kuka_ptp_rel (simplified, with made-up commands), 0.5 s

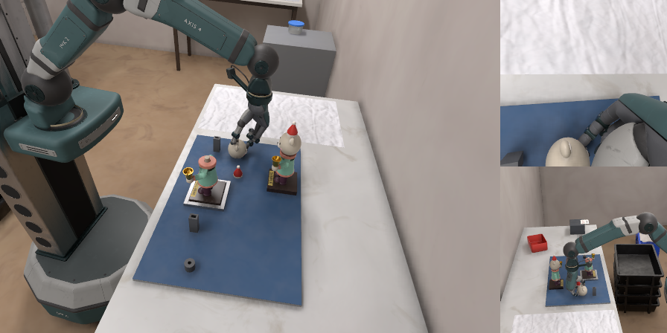R joints -6 37 79 65 -43, 592 47 48, -39 -46 -80, 52 61 -60, 27, tips 15 17 124, 15 74 125, 6 43 73. Torso joints 468. Camera 733 -616 554, -12 74 -66, 97 23 7

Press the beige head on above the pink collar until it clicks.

PTP_REL {A1 0.49, A2 -0.80, A3 -1.32, A4 2.18, A5 5.07}
GRIP(10.4)
SET_thumb({thumb_x -0.6, thumb_y 4.7, thumb_z -1.4})
SET_index({index_x 0.4, index_y -2.9, index_z -0.7})
SET_middle({middle_x 0.0, middle_y 0.1, middle_z -4.6})
